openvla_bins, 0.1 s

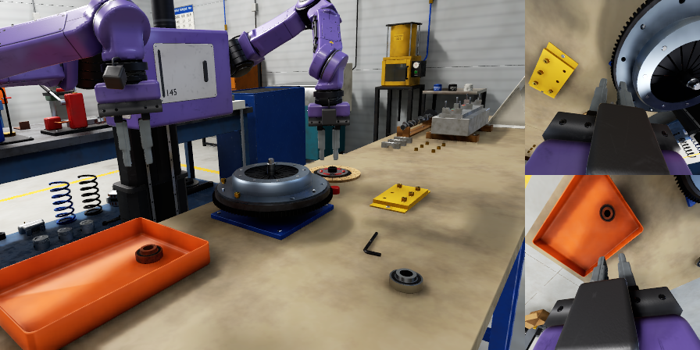R -209 -30 643, 5 96 28, 94 -14 32, 22. L 161 -51 934, 5 96 28, -99 1 15, 22. Base. Camera 361, -5 -96 -28

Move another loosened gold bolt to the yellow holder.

128 128 128 128 128 128 61 108 132 119 130 151 136 58 128 128 128
